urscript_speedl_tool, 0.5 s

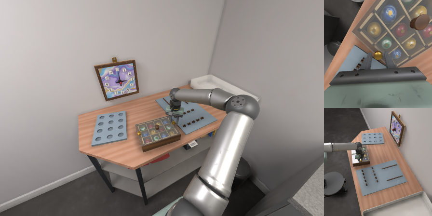R 82 614 622, 0 100 0, -96 0 29, 36. Camera 704, 0 62 78, 100 0 0

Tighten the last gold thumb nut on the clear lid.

speedl(in_tool([0.000, 0.000, 0.000, 0.00, 0.00, 0.12]), a=5)
rq_move(207)
